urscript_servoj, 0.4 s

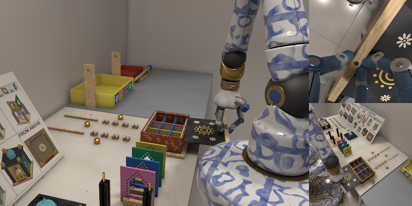R joints 34 20 -16 140 13 22 -82, 250 -225 855, -1 -1 -100, 94 35 -1, 9, tips 0 -18 145, 7 6 142, -7 6 142. Torso joints 528. Base. Camera 38 641 1273, 46 -81 -36, -86 -51 4
servoj([0.5932, 0.3454, -0.2851, 2.4406, 0.2202, 0.3779, -1.4248])
rq_move(240)
set_thumb([0.000, -0.018, 0.145])
set_index([0.007, 0.006, 0.142])
set_middle([-0.007, 0.006, 0.142])
set_torso([0.528])
set_base([0.000, 0.000, 0.0000])

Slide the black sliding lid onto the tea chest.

servoj([0.6089, 0.3584, -0.2807, 2.4210, 0.2266, 0.3832, -1.4351])
rq_move(255)
set_thumb([0.000, 0.002, 0.133])
set_index([0.007, -0.007, 0.138])
set_middle([-0.007, -0.007, 0.138])
